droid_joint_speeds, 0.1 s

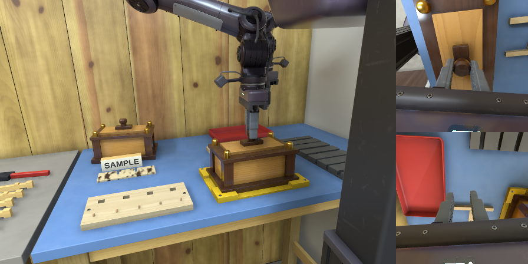R joints 87 5 -111 68 -69 5 46, 524 -6 170, 0 0 -100, -95 -31 0, 27. L joints 80 34 -118 130 -69 -28 92, 250 118 145, 0 0 -100, 100 -2 0, 27. Torso joints 936. Base. Camera -393 313 351, 95 -7 -29, -8 -100 -4

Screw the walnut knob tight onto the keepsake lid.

[0.02, 0.01, 0.01, 0.03, -0.01, 0.00, 0.01, 0.76, 0.31, -0.15, -0.28, 0.03, 0.22, 0.16, -2.14, 0.84, -0.010, 0.000, 0.000, 0.00]
